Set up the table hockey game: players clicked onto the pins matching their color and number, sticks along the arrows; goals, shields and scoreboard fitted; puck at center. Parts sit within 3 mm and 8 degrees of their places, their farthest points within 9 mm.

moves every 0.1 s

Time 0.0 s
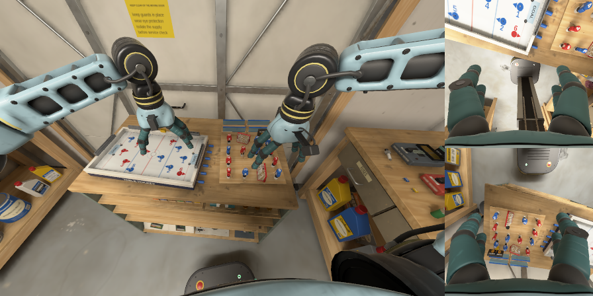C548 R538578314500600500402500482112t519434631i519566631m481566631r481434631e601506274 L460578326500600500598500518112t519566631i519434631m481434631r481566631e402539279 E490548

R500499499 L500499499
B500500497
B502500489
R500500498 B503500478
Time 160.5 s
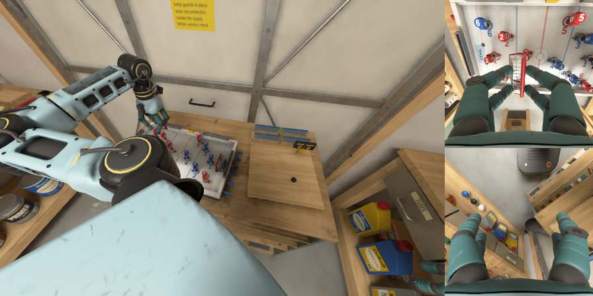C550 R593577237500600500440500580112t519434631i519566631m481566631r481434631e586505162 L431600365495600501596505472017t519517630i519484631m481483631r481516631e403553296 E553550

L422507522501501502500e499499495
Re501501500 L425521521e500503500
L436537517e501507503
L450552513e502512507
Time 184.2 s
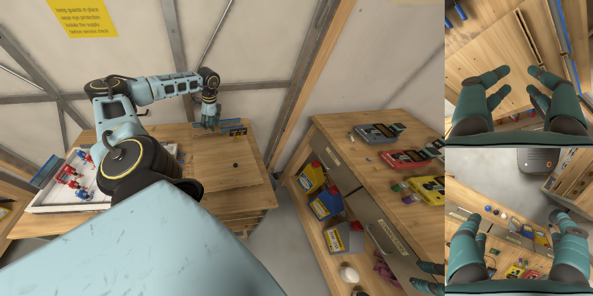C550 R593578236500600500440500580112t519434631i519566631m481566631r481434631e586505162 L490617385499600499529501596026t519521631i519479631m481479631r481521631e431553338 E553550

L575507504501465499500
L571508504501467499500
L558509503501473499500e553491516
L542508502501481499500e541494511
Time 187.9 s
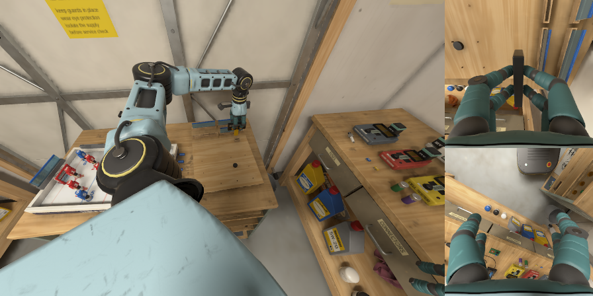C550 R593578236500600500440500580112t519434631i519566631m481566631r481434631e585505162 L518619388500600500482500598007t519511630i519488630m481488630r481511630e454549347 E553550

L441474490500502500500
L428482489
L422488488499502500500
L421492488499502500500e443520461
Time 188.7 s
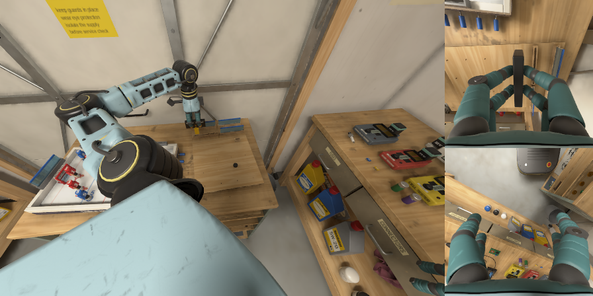C550 R593578236500600500440500580112t519434631i519566631m481566631r481434631e586505162 L466609380501600501487500599007t519511630i519488630m481488630r481511630e417558324 E553550

L419496487500503501500e471514454
L419496487e476512455
L420497487499502501500e481506460
L419497487500502501500e484503461
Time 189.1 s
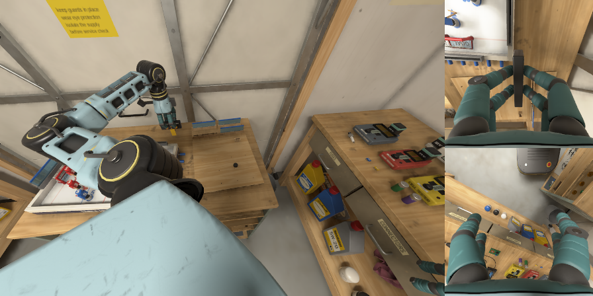C550 R593578237500600500440500580112t519434631i519566631m481566631r481434631e586505162 L443608377501600500490500599007t519511630i519488630m481488630r481511630e408563308 E553550

L419498486500502501500e485492463
L419498487500502501500
L419498487500502502500
L419499487500503502500
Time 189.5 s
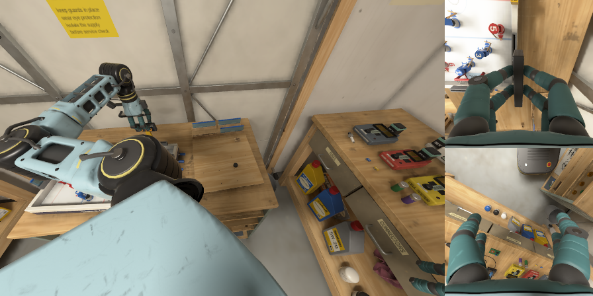C550 R593578237500600500440500580112t519434631i519566631m481566631r481434631e586505162 L412608372501600500492500600007t519511630i519488630m481488630r481511630e404561297 E553550

L420500488e496494486
L422501488500502501500e498496492
L433504489500502501500e499498498
L451508491
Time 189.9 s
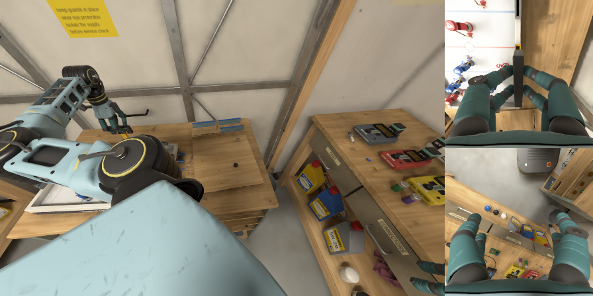C550 R593577237500600500440500580112t519434631i519566631m481566631r481434631e586505162 L387609368501600500495501600007t519511630i519488630m481488630r481511630e403559294 E553550

L471509494
L486506497
hold
hold
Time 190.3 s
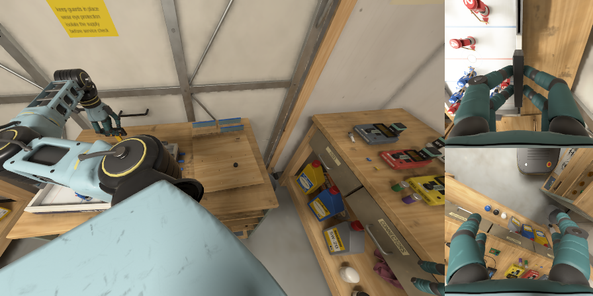C550 R593577237500600500440500580112t519434631i519566631m481566631r481434631e586505162 L382611367500600500496500600007t519511630i519488630m481488630r481511630e403558294 E553550

hold
L501503500
L502506500500500501500
L502508500
L502508500
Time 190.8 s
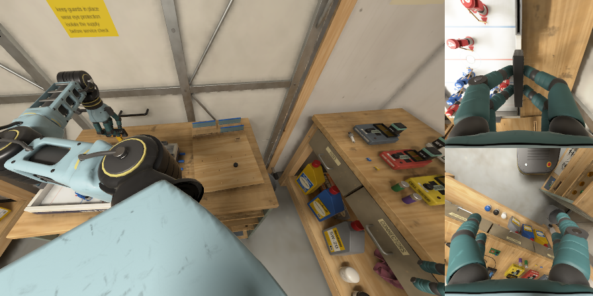C550 R593577237500600500440500580112t519434631i519566631m481566631r481434631e586505162 L382613368500600499496500600007t519511630i519488630m481488630r481511630e403559294 E553550

L501508499
L501508499
L500508498
L500509499
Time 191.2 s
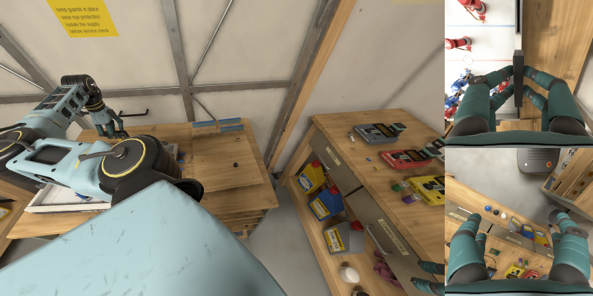C550 R593577237500600500440500580112t519434631i519566631m481566631r481434631e586505162 L383615368499600499496501600007t519511630i519488630m481488630r481511630e403560294 E553550

L500510499t500479489i500534477r500465477
L499511500
L499512500e501507503
L499512500e501507503
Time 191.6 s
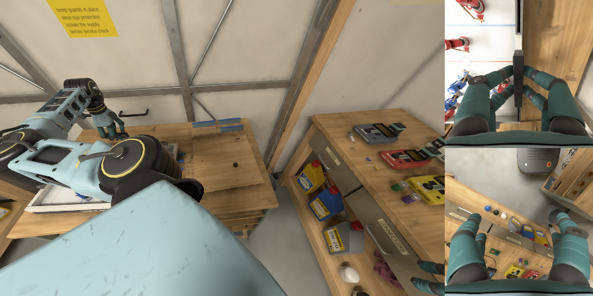C550 R593577237500600500440500580112t519434631i519566631m481566631r481434631e586505163 L382618368499600500496500600007t519511630i519488630m481488630r481511630e403561295 E553550

L500510500e501506501
Lt500478487i500533478r500465476
L499506501
L499502501
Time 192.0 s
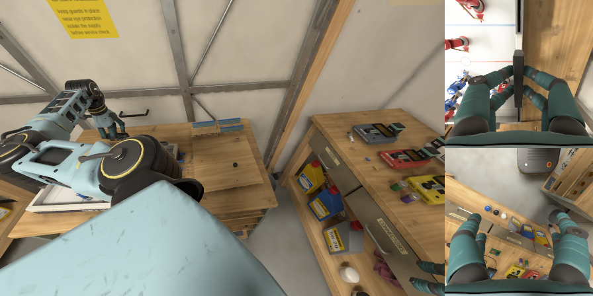C550 R593578237500600500440500580112t519434631i519566631m481566631r481434631e586505164 L382618369499600500496500600007t519511629i519488630m481488630r481511630e403562296 E553550

L499501501
hold
hold
hold
L500500499t500488495i500519491m500520491r500481491
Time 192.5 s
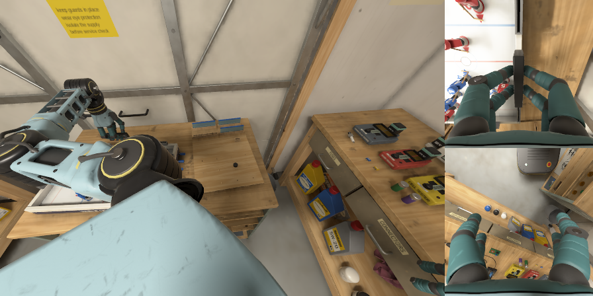C550 R593578237500600500440500580112t519434631i519566631m481566631r481434631e586505163 L383618368500600499496501600007t519511629i519488630m481488630r481511630e403561295 E553550

Lt500499500i500499500m500499500r500499500
L500499500t500502500i500498500m500498500r500502500
Lt500504500i500496500m500496500r500504500
L500499499t500504500r500504500
L500496499t500503500i500498500
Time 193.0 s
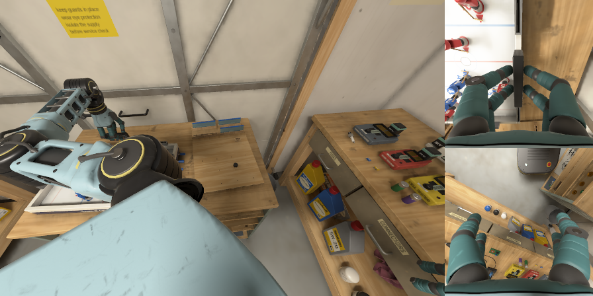C550 R593577237500600500440500580112t519434631i519566631m481566631r481434631e586505162 L383618368500600499496501600014t519514630i519484630m481484631r481514631e403561294 E553550

L501487499m500498500r500503500
L505477500t500502500i500498500m500497500r500503500
L521470504t500503501i500498501r500503500
L539469508500499499500i500498501e500494505
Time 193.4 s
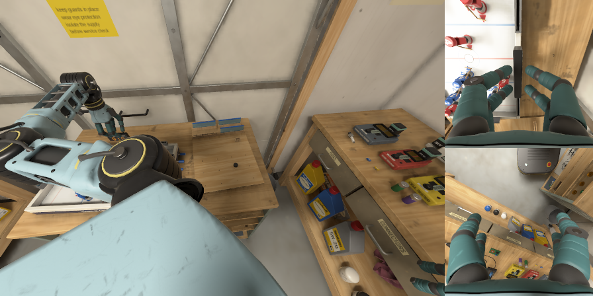C550 R593577237500600500440500580112t519434631i519566631m481566631r481434631e586505162 L385612368499600500495500600019t519518630i519482630m481482631r481518631e403559294 E553550

L557477513500498500500t500502501i500498501e502500509
L568487516m500499500r500501500
L575498518500498500500
L578504519500497499500e507502524
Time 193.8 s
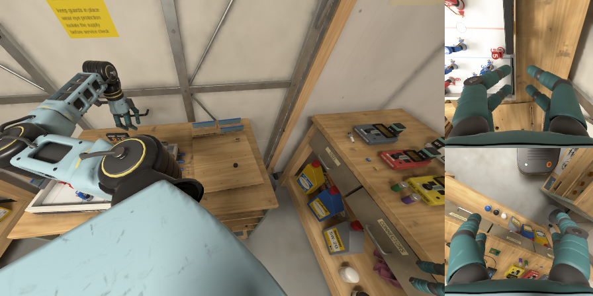C550 R593578237500600500440500580112t519434631i519566631m481566631r481434631e586505162 L405607374499600500494500600023t519519631i519481631m481480631r481520631e404559298 E553550

L578508519e510504530
L578510518500497499500e513503534
L578512518e516501537
L578513518500498499500e520498541
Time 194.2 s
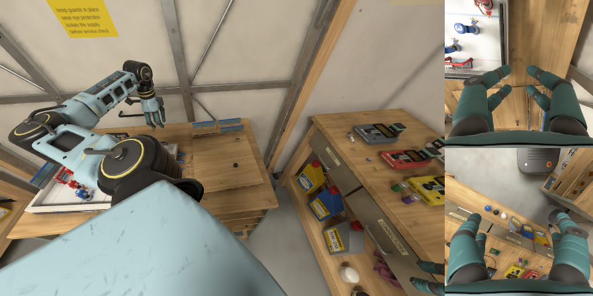C550 R593578237500600500440500580112t519434631i519566631m481566631r481434631e586505162 L432610381499600499490501600023t519519631i519480631m481480631r481520631e408559309 E553550

L578513518501498499500e523496542
L577513518501497499500e528494544
L577514518
L576515518501497499500
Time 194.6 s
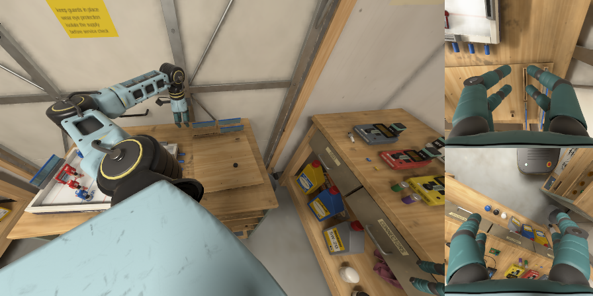C550 R593578237500600500440500580112t519434631i519566631m481566631r481434631e586505162 L454614386499600499488500599023t519519631i519480631m481480631r481520631e416557323 E553550

L576516517
L576516517501497499500
L577517518
L576517518501498499500
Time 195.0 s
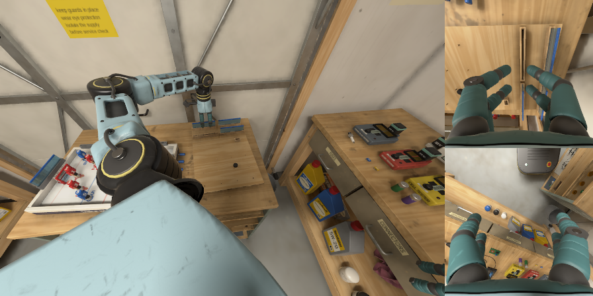C550 R593578236500600500440500580112t519434631i519566631m481566631r481434631e586505162 L483621394499600499485500599023t519519631i519480631m481480631r481520631e433553339 E553550

L574518518501498499500
L570518516501498499500
L558517513501498499500e559499517
L543514509
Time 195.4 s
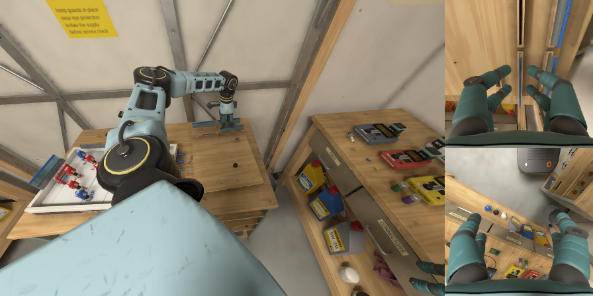C550 R593578236500600500440500580112t519434631i519566631m481566631r481434631e585505162 L507627400499600499483501598023t519519631i519480631m481480631r481520631e455552348 E553550

L524508505502499499500
hold
hold
hold
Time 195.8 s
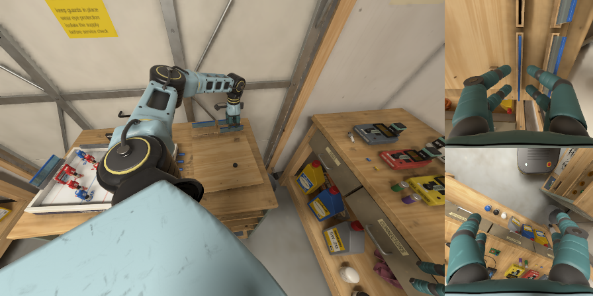C550 R593578236500600500440500580112t519434631i519566631m481566631r481434631e585505162 L513629401499600500482500598023t519519631i519480631m481480631r481520631e461552349 E553550

hold
hold
L501509500
L501518500
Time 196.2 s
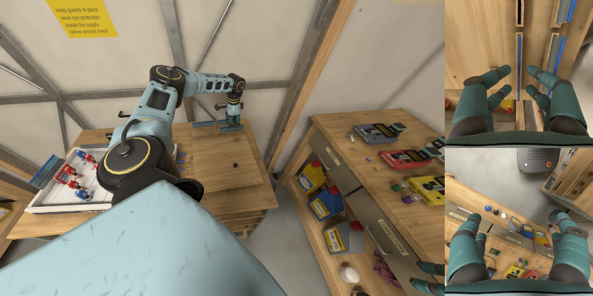C550 R593578236500600500440500580112t519434631i519566631m481566631r481434631e585505162 L513630402500600500482499598023t519519631i519480631m481480631r481520631e462552349 E553550

L500521500500501499500
L500516499
L500509499
L500503498500500500500
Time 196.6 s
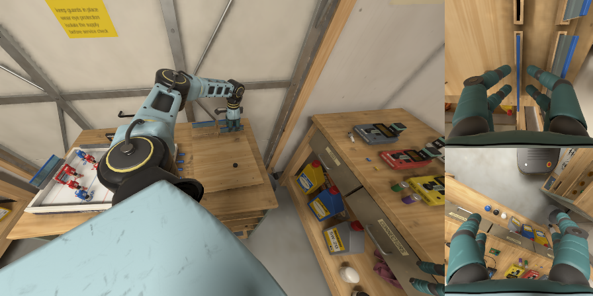C550 R593578236500600500440500580112t519434631i519566631m481566631r481434631e585505162 L513636402500600500482500598023t519519631i519480631m481480631r481520631e464554349 E553550

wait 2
L499499499
hold
Lt500495500i500505500m500504500r500496500
hold
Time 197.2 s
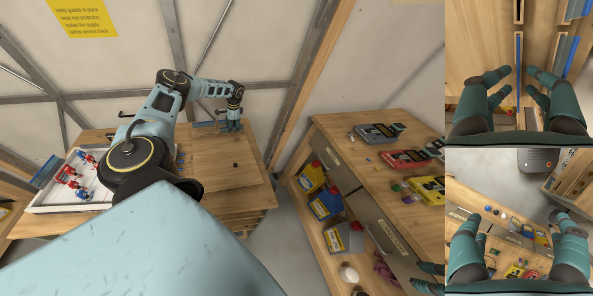C550 R593578236500600500440500580112t519434631i519566631m481566631r481434631e585505162 L513637402500600500482500598022t519519631i519481631m481481631r481519631e464554349 E553550

Li500505500m500504500r500496500
Lt500495500i500506500m500504500r500496500
Lt500495500i500505500m500504500r500496500
Lt500495500i500505500m500504500r500496500
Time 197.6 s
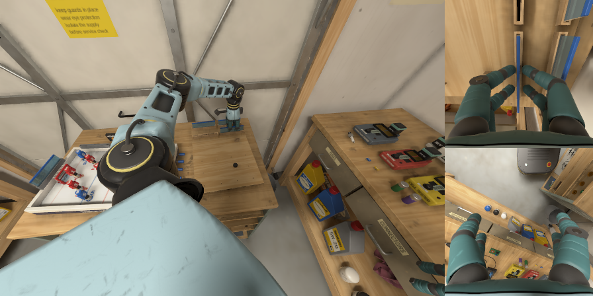C550 R593578236500600500440500580112t519434631i519566631m481566631r481434631e585505162 L513637402500600500482500598007t519511631i519488631m481486631r481514631e464554349 E553550

Lt500495500i500506500m500504500r500496500
Lt500495500i500505500m500504500r500496500
Lt500495500i500506500m500504500r500496500
Lt500501500i500500499m500504500r500496500
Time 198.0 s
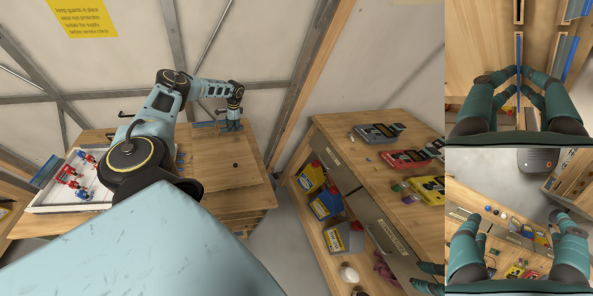C550 R593578236500600500440500580112t519434631i519566631m481566631r481434631e585505162 L513637402500600500482500598001t519508632i519491632m481490631r481510631e464554349 E553550

Lm500504500r500496500
Lt500501499m500499500r500496500
Lt500492497i500511496m500507497r500493497
Lt500483492i500525487m500522488r500479488
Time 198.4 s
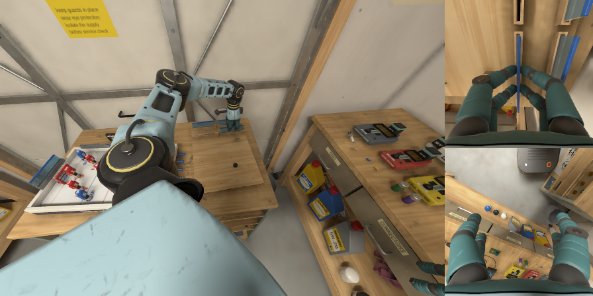C550 R593578236500600500440500580112t519434631i519566631m481566631r481434631e585505162 L513637402500600500482500598002t519508631i519491631m481491631r481508631e464554349 E553550

Lt500475486i500536476m500533477r500468477
Lt500475485i500537473m500535475r500466475
L500492499r500467475
L500481499
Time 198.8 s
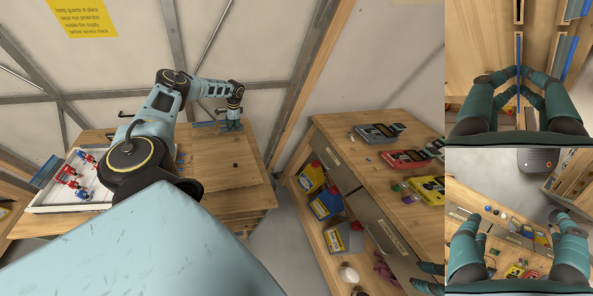C550 R593578236500600500440500580112t519434631i519566631m481566631r481434631e585505162 L513636402500600500482500598000t519506630i519493631m481493630r481506630e464554349 E553550

L497471498
L491466495
L476466491500501500500
L457467485
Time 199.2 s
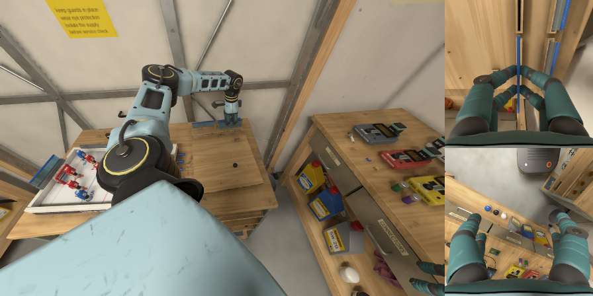C550 R593578236500600500440500580112t519434631i519566631m481566631r481434631e585505162 L510626401500600500483500598000t519506630i519493631m481493630r481506630e457551348 E553550

L440472479500502500500
L429478475500503500500
L424484473499503500500
L422489472499503501500
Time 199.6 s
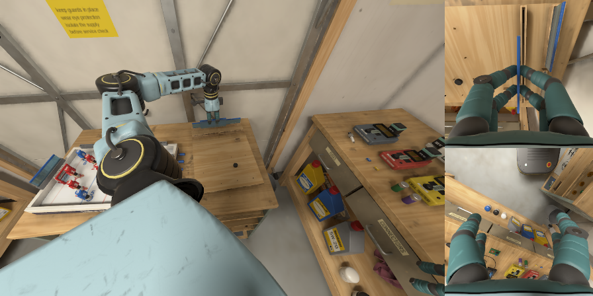C550 R593578236500600500440500580112t519434631i519566631m481566631r481434631e586505162 L486617393501600501486499599000t519506630i519493631m481493630r481506630e435552340 E553550

L422491472499503501500e444518455
L422493472499503501500e450520451
L421495472499503501500e456519448
L421497472499503501500e462516446
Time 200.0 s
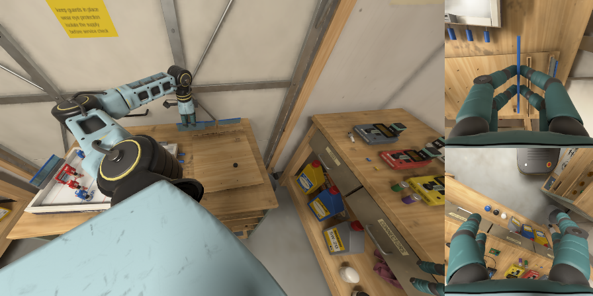C550 R593578236500600500440500580112t519434631i519566631m481566631r481434631e586505162 L459615384501600501489499599000t519506630i519493631m481493630r481506630e416558323 E553550

L420498472499503501500e468511446
L420499472499503501500e474508448
L421500473499504501500e479505450
L423501473t500476485i500537472m500533476r500468476e483502452
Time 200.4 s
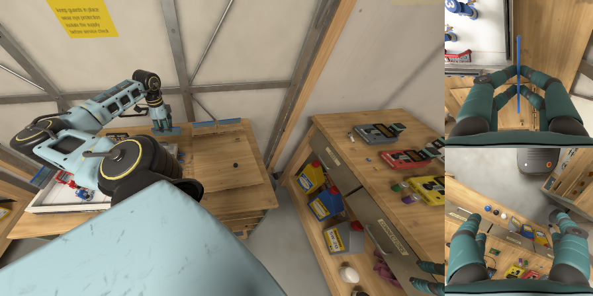C550 R593578237500600500440500580112t519434631i519566631m481566631r481434631e586505162 L436615376501600500492500600000t519506630i519493631m481493630r481506630e407562305 E553550

L434504476500503501500e488500461
L451508482e493500473
L471509489
L487507495
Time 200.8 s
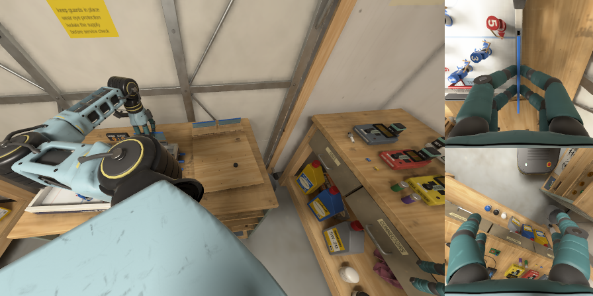C550 R593578237500600500440500580112t519434631i519566631m481566631r481434631e586505163 L417618369501600500495500600000t519506630i519493631m481493630r481506630e404562294 E553550

L496503498
hold
hold
hold
L499503499499500500500
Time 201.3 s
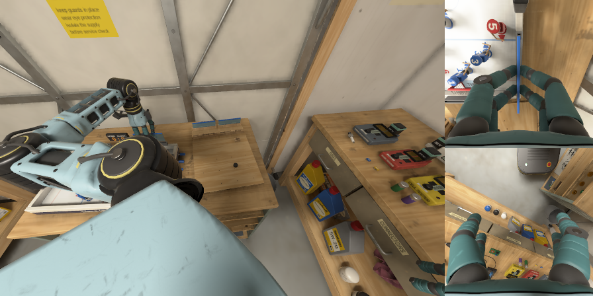C550 R593578237500600500440500580112t519434631i519566631m481566631r481434631e586505162 L417618369500600500495500600000t519506630i519493631m481493630r481506630e403562294 E553550

L499506500498500500500
L499509500
L500509499
L500509499
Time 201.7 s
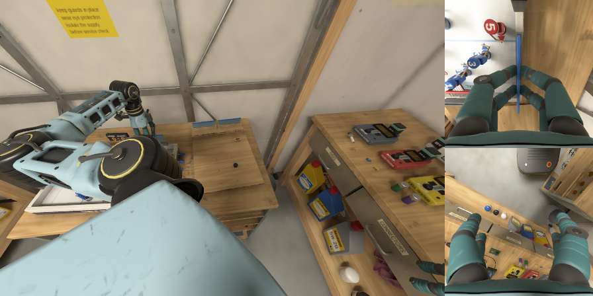C550 R593578237500600500440500580112t519434631i519566631m481566631r481434631e586505162 L416622369500600498495502600000t519506630i519493631m481493630r481506630e404562295 E553550

L500508499500500500500
L500508499
L500510498
L500511499
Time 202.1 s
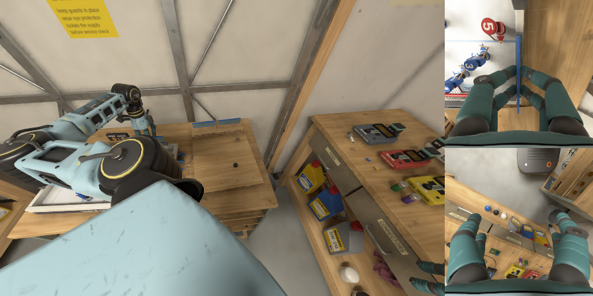C550 R593578237500600500440500580112t519434631i519566631m481566631r481434631e586505163 L416624370500600498495502600000t519506630i519493631m481493630r481506630e404563296 E553550

L500512499
L500512499i500537471r500469477e501505501
L500512499e501505501
L500511499e501505500
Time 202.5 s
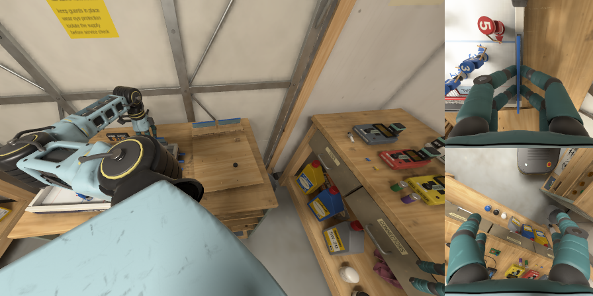C550 R593578237500600500440500580112t519434631i519566631m481566631r481434631e586505163 L416626370500600499495501600000t519506630i519493631m481493630r481506630e404564296 E553550

Li500536473r500468476
L499506500
L499502500
L499501500
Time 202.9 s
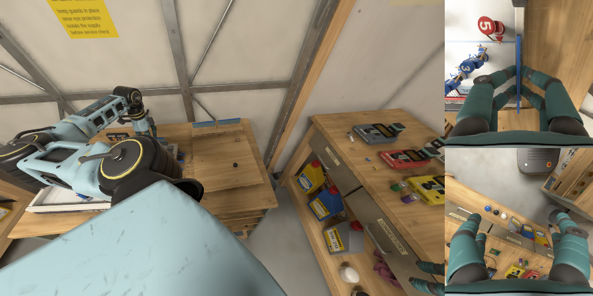C550 R593578237500600500440500580112t519434631i519566631m481566631r481434631e586505163 L416626370500600499495501600000t519506630i519493631m481493630r481506630e404564296 E553550

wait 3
L500501499t500487494i500520489m500519490r500482490
L500500499t500499500i500499500m500499500r500499500
Lt500502500i500498500m500498500r500502500
L500500499t500504500i500496500m500496500r500504500
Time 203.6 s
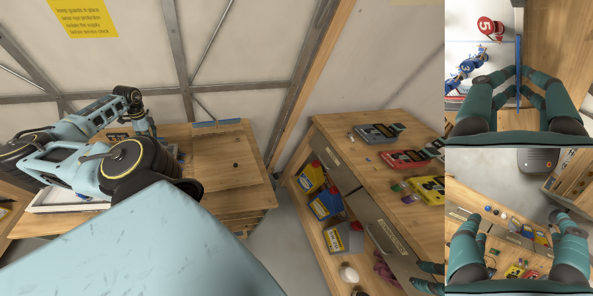C550 R593578237500600500440500580112t519434631i519566631m481566631r481434631e586505162 L416626369500600498495502600002t519508631i519490631m481490631r481508630e404563295 E553550

L500499498t500508500i500494500m500494500r500508500
L500497498t500509500i500493499m500492500r500509500
L500488499t500506500i500495500m500495500r500506501
L502479500m500498500
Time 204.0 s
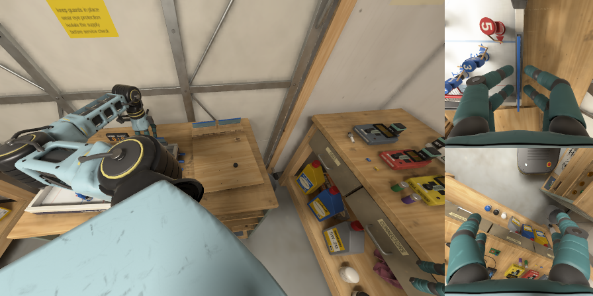C550 R593578237500600500440500580112t519434631i519566631m481566631r481434631e586505162 L416624369500600498495502600016t519516631i519484631m481484631r481516631e404563295 E553550

L511469507500500501500e501494509
L523465514500499502500e504493520
L538473526500498503500e510494536
L550486534499497504500e517494549
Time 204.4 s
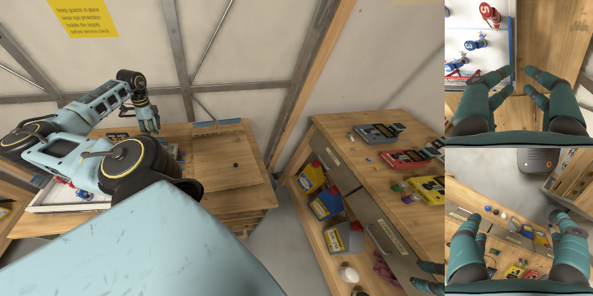C550 R593578237500600500440500580112t519434631i519566631m481566631r481434631e586505163 L423614374498600498494502600016t519516631i519484631m481484631r481516631e405561301 E553550

L558499540500496505500e523493555
L561508542500496505500e530492558
L561513541501496505500
L560516540501496505500
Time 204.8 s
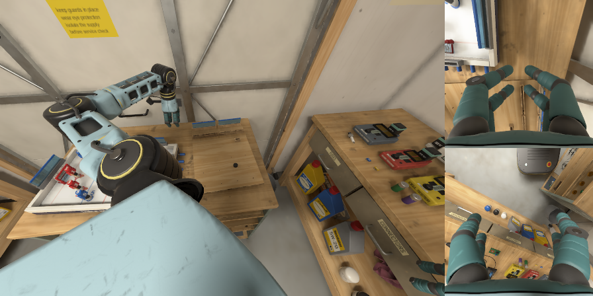C550 R593578237500600500440500580112t519434631i519566631m481566631r481434631e586505162 L442616388492600497489502599016t519516631i519484631m481484631r481516631e414558320 E553550

L559518540501496505500
L558520539501496505500
L557522538501496504500
L553523536502497504500
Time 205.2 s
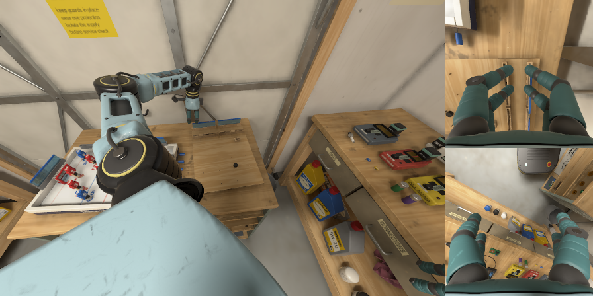C550 R593578236500600500440500580112t519434631i519566631m481566631r481434631e586505162 L464624403486599495484502599016t519516631i519484631m481484631r481516631e433553338 E553550

L542521529502497503500
L530517520502498502500
L516510510
hold
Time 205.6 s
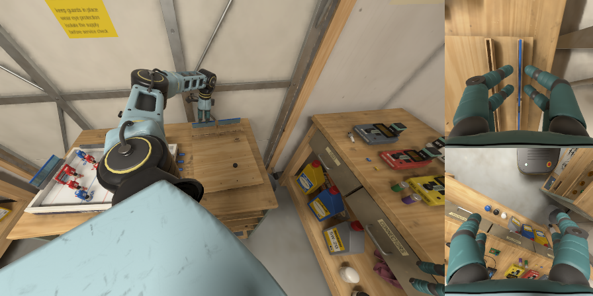C550 R593578236500600500440500580112t519434631i519566631m481566631r481434631e585505161 L474629410483598496482501598016t519516631i519484631m481484631r481516631e450553346 E553550

hold
hold
hold
hold
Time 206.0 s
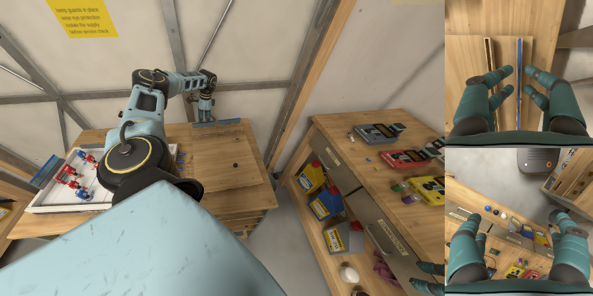C550 R593578236500600500440500580112t519434631i519566631m481566631r481434631e586505162 L474629411483599497482500598016t519516631i519484631m481484631r481516631e451553347 E553550

L500509499
L500518499500501501500
L500521499
L500517499
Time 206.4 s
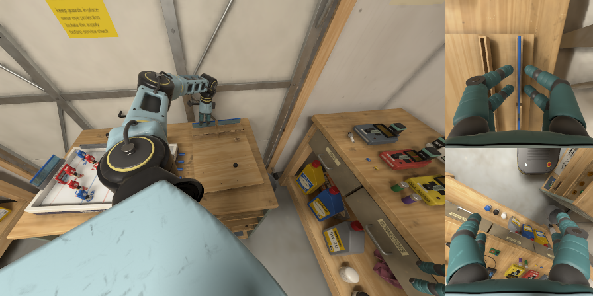C550 R593578236500600500440500580112t519434631i519566631m481566631r481434631e586505162 L474634411483598497482500598016t519516631i519484631m481484631r481516631e453555347 E553550

hold
L500503499
hold
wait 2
Lt500496500i500505500m500504500r500495500
